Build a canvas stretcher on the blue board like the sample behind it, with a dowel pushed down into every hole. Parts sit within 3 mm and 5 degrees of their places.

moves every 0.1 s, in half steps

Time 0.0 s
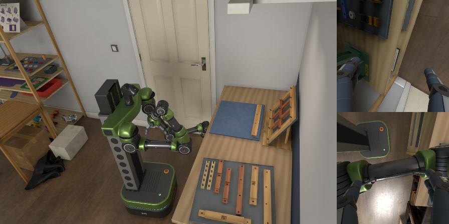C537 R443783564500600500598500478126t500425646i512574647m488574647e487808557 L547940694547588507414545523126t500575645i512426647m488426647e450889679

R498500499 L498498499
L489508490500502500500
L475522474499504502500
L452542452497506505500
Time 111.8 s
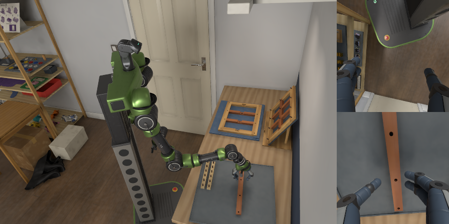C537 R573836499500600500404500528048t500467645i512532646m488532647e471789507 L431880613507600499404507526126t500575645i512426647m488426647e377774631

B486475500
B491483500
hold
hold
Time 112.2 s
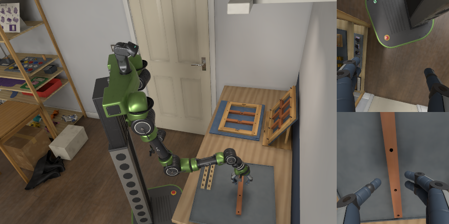C537 R570836493500600500404500528048t500467645i512532646m488532647e467789498 L429880606507600498404507526126t500575645i512426647m488426647e374774623

hold
hold
hold
hold
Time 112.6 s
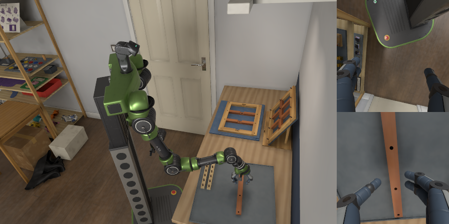C537 R571836494500600500404500528048t500467645i512532646m488532647e468789499 L429880607507600498404507526126t500575645i512426647m488426647e374774623

hold
hold
hold
hold
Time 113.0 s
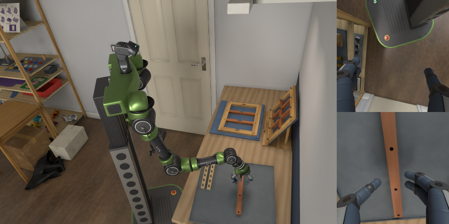C537 R571836494500600500404500528048t500467645i512532646m488532647e468789499 L429880607507600498404507526126t500575645i512426647m488426647e374774623

hold
R495518497t500502500i500498500m500497500
R491538496500498500500t500505500i500496500m500495500
R490552497i500496500m500495500
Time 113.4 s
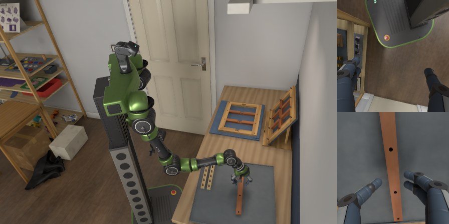C537 R570840493500600500404500528042t500470646i512530646m488529647e467789499 L429880607507600498404507526126t500575645i512426647m488426647e374774623

R492552498t500501500i500499500m500499500
R494546499t500505499i500497500m500496499
R496538498t500501500m500499500
R498524499t500505499i500497500m500496499
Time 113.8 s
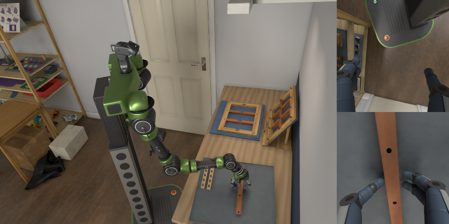C537 R570848493500600500404500527036t500473645i512527646m488526646e466789498 L429880607507600498404507526126t500575645i512426647m488426647e374774623

R498510499t500499500i500499500m500501500
Rm500501500
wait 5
R499498502
hold
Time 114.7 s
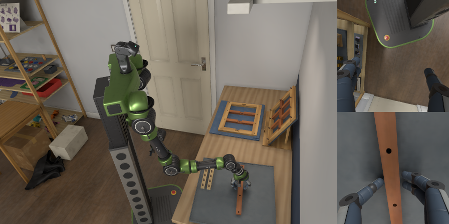C537 R570848493500600500404500527036t500472645i512526646m488526646e466789498 L429880607507600498404507526126t500575645i512426647m488426647e374774623

hold
hold
Rt500503500i500497500m500497500
Rt500504500i500496500m500496500
Ri500496500m500496500
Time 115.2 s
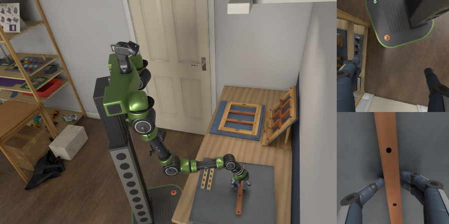C537 R570848494500600500404500527031t500475645i512523646m488524646e466789499 L429880607507600498404507526126t500575645i512426647m488426647e374774623

Rt500504500i500496500m500496500
Rt500504500i500496500m500496500
Rt500499500i500496500m500496500
Rt500503499i500498499m500498499
Rt500509497i500494498m500494498
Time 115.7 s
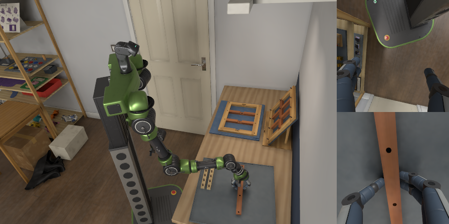C537 R570848494500600500404500527027t500476645i512521646m488521646e466789499 L429880607507600498404507526126t500575645i512426647m488426647e374774623

Rt500516495i500491497m500491497
Rt500516495i500490497m500490497
R497496501t500515495i500488497m500488497
R497480501i500488496m500488496
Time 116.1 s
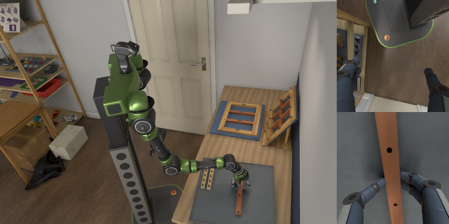C537 R570848494500600500404500527025t500479645i512521646m488521646e466789499 L429880607507600498404507526126t500575645i512426647m488426647e374774623

R497458501
R488434505500502500500
R473422514500504500500
R443436530500510500500
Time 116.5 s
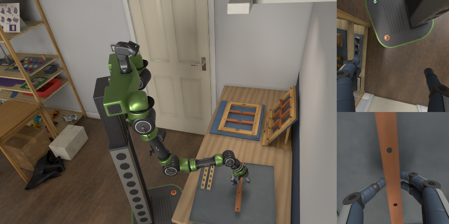C537 R568839494500600500404500528024t500479645i512521646m488521646e464789499 L429880607507600498404507526126t500575645i512426647m488426647e374774623

R418458544500514500500
R412482548500514500500
R427492540500512500500
R455498524
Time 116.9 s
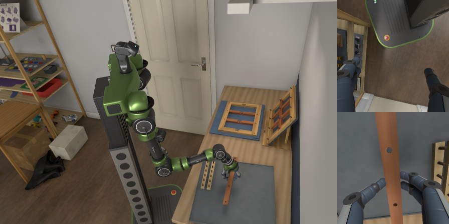C537 R555834502501600500407501536024t500479645i512521646m488521646e453792500 L429880607507600498404507526126t500575645i512426647m488426647e374774623

hold
hold
hold
hold
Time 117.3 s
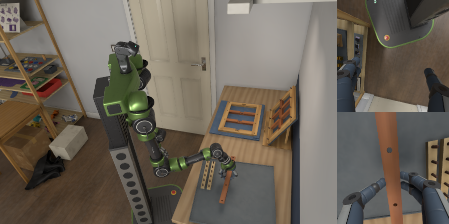C537 R552834503500600500407500537024t500479645i512521646m488521646e450792500 L429880607507600498404507526126t500575645i512426647m488426647e374774623

B501501500
B502503500
B504508500
B507514500
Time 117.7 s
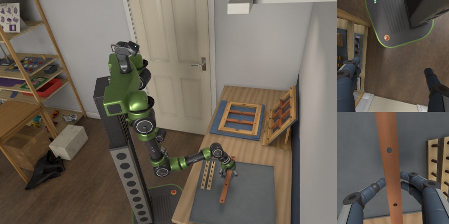C537 R553834504500600500407500537024t500479645i512521646m488521646e451792501 L430880608507600498404507526126t500575645i512426647m488426647e374774625

B511521500
B514526500
B517532500
B519537500
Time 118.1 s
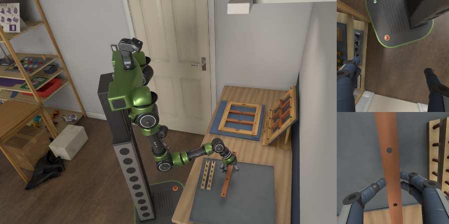C537 R557834516500600500407500537024t500479645i512521646m488521646e455792512 L434880620507600498404507526126t500575645i512426647m488426647e378774636

B522542500
B524546499
B527550499
B529554500
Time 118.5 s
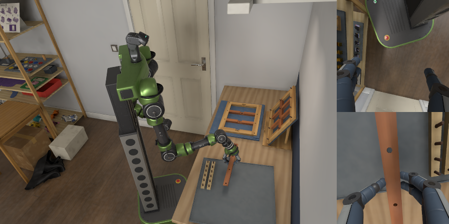C537 R564834536500600500407500537024t500479645i512521646m488521646e463792533 L441880640507600498404507526126t500575645i512426647m488426647e386774656

B531557500
B532560500
B533562499
B534564500
